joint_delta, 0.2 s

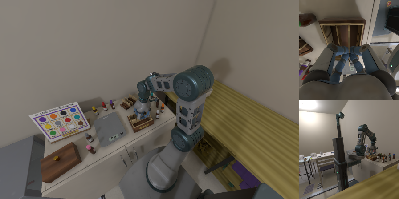R joints 81 -81 5 125 -14 48 -115, 393 -100 95, 2 16 -99, -59 80 12, 4, tips 0 -11 156, 11 0 157, 0 11 156, -11 0 156. Torso joints 557. Base. Camera 5 114 711, 56 -42 -71, -60 -80 0

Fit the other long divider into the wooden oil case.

R555442539468502492500496t500522485i463500469m500464471r536500470 B500500500
